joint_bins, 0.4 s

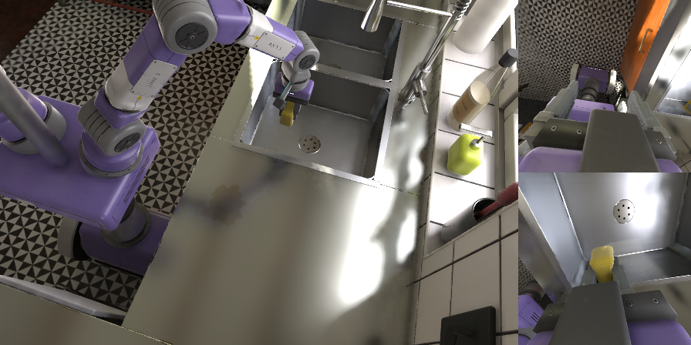R joints 28 17 -25 98 -6 50 -48, 299 -533 960, 0 0 -100, 0 -100 0, 28. L joints -40 37 1 72 -16 85 44, 422 -78 1151, 0 0 -100, 0 -100 0, 94. Torso joints 213. Camera -347 -614 1780, 46 11 -88, 30 -95 4

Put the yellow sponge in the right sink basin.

140 170 137 115 142 100 126 71 128 128 128 128 128 128 128 255 128
